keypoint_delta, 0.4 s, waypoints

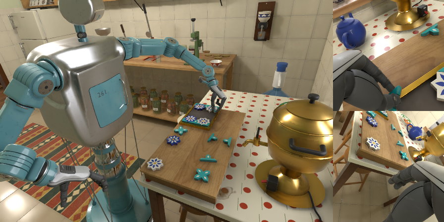R -289 498 411, 0 100 0, 88 0 48, 96, tips 15 -12 123, 21 106 124, 4 106 125. L 238 574 1013, -29 92 -25, -82 -10 56, 0, tips 15 -38 124, 16 -58 125, 7 -45 62. Base. Camera 694, -4 48 87, 100 8 0

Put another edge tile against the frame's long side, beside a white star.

R500500500t500500500i500500500 L498509502501500499502500499t501493498i501506498m500501501 B500500500
